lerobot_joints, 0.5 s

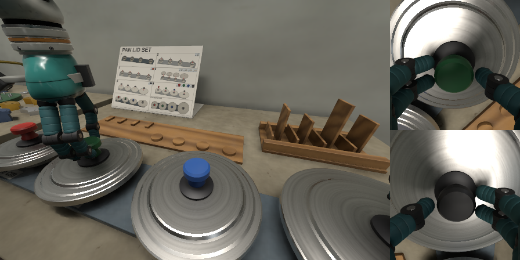R joints 121 63 -119 130 92 -54 -96, 345 -168 87, 0 -1 -100, -100 -1 0, 43, tips 0 -30 145, 12 29 147, -12 29 147. L joints 66 88 -62 133 -95 78 97, 335 293 85, 1 1 -100, 83 56 1, 42, tips 0 30 145, 12 -29 147, -12 -29 147. Torso joints 466. Base. Head 19 29. Camera 193 30 233, 83 29 -48, 33 -94 0
{"right_j1.pos": 120.7, "right_j2.pos": 62.5, "right_j3.pos": -118.7, "right_j4.pos": 130.4, "right_j5.pos": 91.9, "right_j6.pos": -53.7, "right_j7.pos": -95.8, "right_grip.pos": 34, "right_thumb_x.pos": 0.0, "right_thumb_y.pos": -30.4, "right_thumb_z.pos": 145.1, "right_index_x.pos": 11.5, "right_index_y.pos": 29.3, "right_index_z.pos": 146.7, "right_middle_x.pos": -11.5, "right_middle_y.pos": 29.3, "right_middle_z.pos": 146.8, "left_j1.pos": 65.6, "left_j2.pos": 88.4, "left_j3.pos": -61.5, "left_j4.pos": 133.5, "left_j5.pos": -95.2, "left_j6.pos": 78.1, "left_j7.pos": 96.6, "left_grip.pos": 34, "left_thumb_x.pos": 0.0, "left_thumb_y.pos": 30.1, "left_thumb_z.pos": 145.4, "left_index_x.pos": 11.5, "left_index_y.pos": -29.2, "left_index_z.pos": 146.5, "left_middle_x.pos": -11.5, "left_middle_y.pos": -29.5, "left_middle_z.pos": 146.9, "t1.pos": 466.2, "forward.pos": 0.0, "left.pos": 0.0, "turn_left.pos": 0.0, "pan.pos": 19.2, "tilt.pos": 29.0}

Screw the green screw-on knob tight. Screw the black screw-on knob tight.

{"right_j1.pos": 120.2, "right_j2.pos": 62.8, "right_j3.pos": -118.1, "right_j4.pos": 130.4, "right_j5.pos": 92.1, "right_j6.pos": -53.9, "right_j7.pos": -157.6, "right_grip.pos": 34, "right_thumb_x.pos": 0.0, "right_thumb_y.pos": -30.5, "right_thumb_z.pos": 145.1, "right_index_x.pos": 11.5, "right_index_y.pos": 29.0, "right_index_z.pos": 146.6, "right_middle_x.pos": -11.5, "right_middle_y.pos": 29.5, "right_middle_z.pos": 146.8, "left_j1.pos": 65.0, "left_j2.pos": 88.7, "left_j3.pos": -60.9, "left_j4.pos": 133.6, "left_j5.pos": -95.1, "left_j6.pos": 78.1, "left_j7.pos": 157.7, "left_grip.pos": 34, "left_thumb_x.pos": 0.0, "left_thumb_y.pos": 30.1, "left_thumb_z.pos": 145.4, "left_index_x.pos": 11.5, "left_index_y.pos": -28.7, "left_index_z.pos": 146.4, "left_middle_x.pos": -11.5, "left_middle_y.pos": -29.6, "left_middle_z.pos": 146.9, "t1.pos": 466.3, "forward.pos": 0.0, "left.pos": 0.1, "turn_left.pos": 0.0, "pan.pos": 19.1, "tilt.pos": 29.0}
